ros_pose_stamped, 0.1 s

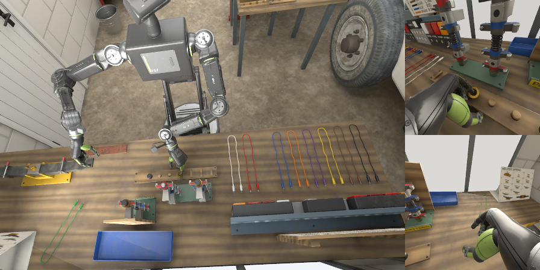R 515 -383 208, 26 36 -90, 82 -58 1, 27, tips 15 17 124, 15 76 125, 6 44 74, -10 40 66, -21 39 60. L 550 -6 35, 35 -30 -89, -65 -76 0, 30, tips 15 -14 125, 16 -76 125, 6 -44 74, -10 -40 66, -21 -40 60. Base. Camera 871 242 1167, -41 -7 -91, 6 99 -11
right_pose: {position: {x: 0.5153, y: -0.3828, z: 0.2075}, orientation: {x: -0.865, y: -0.447, z: -0.203, w: 0.102}}
right_gripper: {position: 0.0274}
right_thumb: {thumb_x: 0.0150, thumb_y: 0.0175, thumb_z: 0.1243}
right_index: {index_x: 0.0148, index_y: 0.0761, index_z: 0.1252}
right_middle: {middle_x: 0.0061, middle_y: 0.0436, middle_z: 0.0744}
right_ring: {ring_x: -0.0098, ring_y: 0.0405, ring_z: 0.0664}
right_little: {little_x: -0.0212, little_y: 0.0390, little_z: 0.0596}
left_pose: {position: {x: 0.5502, y: -0.0059, z: 0.0349}, orientation: {x: 0.911, y: -0.339, z: 0.221, w: 0.083}}
left_gripper: {position: 0.0304}
left_thumb: {thumb_x: 0.0151, thumb_y: -0.0142, thumb_z: 0.1245}
left_index: {index_x: 0.0160, index_y: -0.0757, index_z: 0.1255}
left_middle: {middle_x: 0.0065, middle_y: -0.0435, middle_z: 0.0743}
left_ring: {ring_x: -0.0099, ring_y: -0.0405, ring_z: 0.0661}
left_little: {little_x: -0.0211, little_y: -0.0395, little_z: 0.0596}
base: {forward: 0.0000, left: 0.0000, turn_left: 0.000}

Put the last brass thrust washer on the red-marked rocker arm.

right_pose: {position: {x: 0.5153, y: -0.3823, z: 0.2077}, orientation: {x: -0.865, y: -0.447, z: -0.202, w: 0.101}}
right_gripper: {position: 0.0276}
right_thumb: {thumb_x: 0.0152, thumb_y: 0.0171, thumb_z: 0.1243}
right_index: {index_x: 0.0146, index_y: 0.0762, index_z: 0.1252}
right_middle: {middle_x: 0.0061, middle_y: 0.0436, middle_z: 0.0750}
right_ring: {ring_x: -0.0098, ring_y: 0.0406, ring_z: 0.0665}
right_little: {little_x: -0.0205, little_y: 0.0390, little_z: 0.0596}
left_pose: {position: {x: 0.5509, y: 0.0011, z: 0.0348}, orientation: {x: 0.912, y: -0.337, z: 0.220, w: 0.082}}
left_gripper: {position: 0.0324}
left_thumb: {thumb_x: 0.0152, thumb_y: -0.0138, thumb_z: 0.1245}
left_index: {index_x: 0.0148, index_y: -0.0805, index_z: 0.1255}
left_middle: {middle_x: 0.0065, middle_y: -0.0435, middle_z: 0.0744}
left_ring: {ring_x: -0.0099, ring_y: -0.0405, ring_z: 0.0663}
left_little: {little_x: -0.0208, little_y: -0.0395, little_z: 0.0596}
base: {forward: 0.0000, left: 0.0001, turn_left: 0.001}
